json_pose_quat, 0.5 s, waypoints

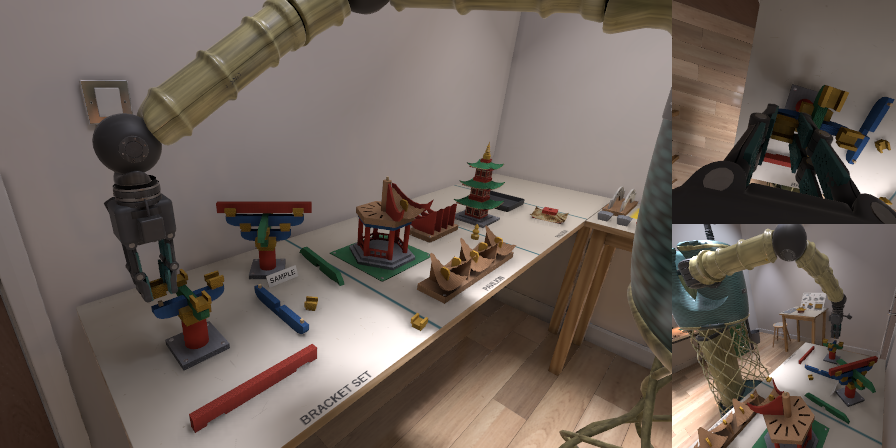R 807 -19 167, -1 0 -100, -43 -90 0, 27. Camera 329 357 502, 35 -86 -38, -92 -38 3
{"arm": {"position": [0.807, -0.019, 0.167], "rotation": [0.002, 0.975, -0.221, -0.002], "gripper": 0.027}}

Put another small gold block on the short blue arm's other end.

{"arm": {"position": [0.805, -0.021, 0.150], "rotation": [0.002, 0.976, -0.216, -0.003], "gripper": 0.022}}
